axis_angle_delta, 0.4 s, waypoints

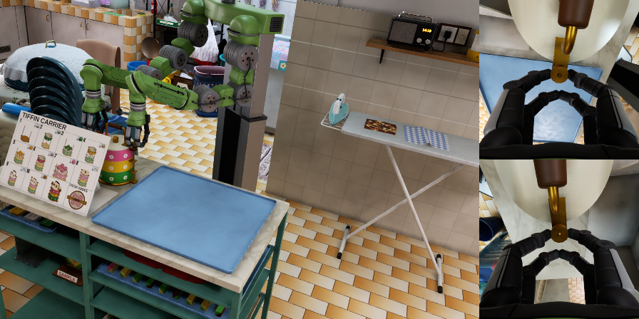R 642 5 1004, 0 0 -100, 88 47 0, 21, tips 18 -17 146, 18 19 146, -18 5 142, -18 -5 142. L 532 183 1002, 0 0 -100, -79 -62 0, 19, tips 19 18 145, 18 -17 146, -18 -5 141, -18 5 141. Base. Camera 1157 1604 1761, -56 -69 -46, -81 58 11

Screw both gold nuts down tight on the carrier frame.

right position: 0.0 0.0 0.1; rotation: 0.28 0.05 -0.96 0.2; gripper: 0.5; thumb: 0.1 1.9 -0.8; index: 0.0 -2.9 -1.3; middle: 0.0 -1.5 -0.8; ring: 0.0 1.5 -0.8
left position: 0.6 0.3 0.1; rotation: 0.00 -0.01 -1.00 17.2; gripper: 0.4; thumb: 0.0 -2.8 -1.4; index: 0.0 3.8 -2.1; middle: 0.0 2.4 -1.5; ring: 0.0 -2.4 -1.5
base: 0.0 0.0 0.0
